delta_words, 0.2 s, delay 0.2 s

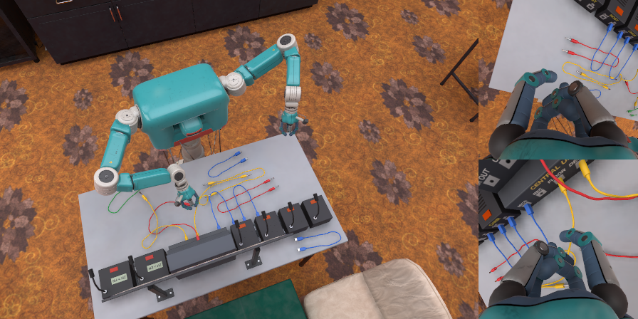R -205 1514 539, 28 86 -42, -47 51 72, 0, tips 0 17 96, 12 0 123, 0 -16 69, -12 0 123. L 258 1366 863, 1 91 -42, 0 -42 -91, 0, tips 0 -18 96, 12 0 123, 0 16 68, -12 0 123. Base. Camera 1659, 1 88 47, 100 -1 0

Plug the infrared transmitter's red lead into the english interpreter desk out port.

R left 28 down 17 away 16 ccw 5t500506489i500500499m500499507r501500499 L right 0t500494488i500500500m500500507r500500500 B500500500
